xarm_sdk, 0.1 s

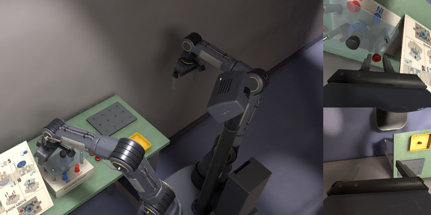R 396 -242 257, 0 0 -100, 0 100 0, 110. L 469 441 143, 28 11 -95, -37 93 0, 33. Base. Camera -464 889 1479, 46 -54 -71, -67 -73 12
right.set_servo_cartesian([396.0, -242.3, 256.5, -179.9, -0.1, 179.9])
right.set_gripper_position(850)
left.set_servo_cartesian([469.0, 441.2, 143.5, -179.8, 17.7, -158.3])
left.set_gripper_position(251)
base.move(0.0, 0.0, 0.0)

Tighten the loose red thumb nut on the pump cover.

right.set_servo_cartesian([396.1, -242.7, 256.4, -179.9, -0.1, 179.9])
left.set_servo_cartesian([469.7, 439.3, 143.7, -179.8, 17.7, -132.7])
base.move(0.0, -0.1, 0.0)
